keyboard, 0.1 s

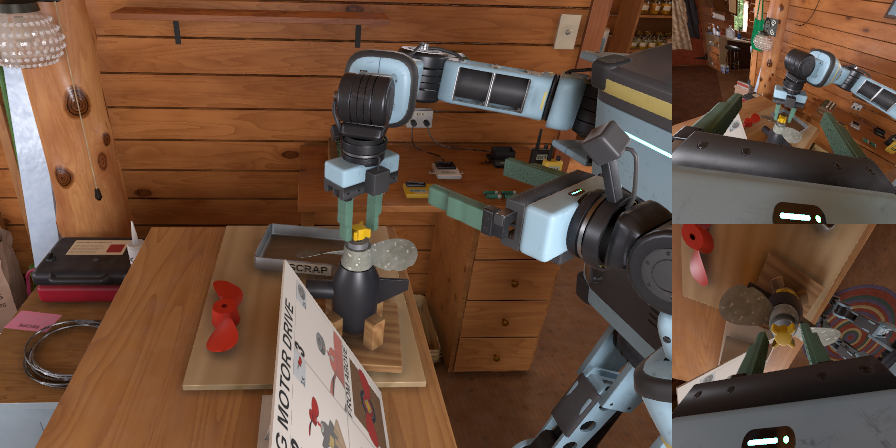R 48 414 719, 0 100 0, 78 0 62, 46. L 160 230 501, -59 7 81, 81 -2 59, 110. Camera 658, 1 49 87, 100 -3 0

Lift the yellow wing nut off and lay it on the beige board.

R> e12
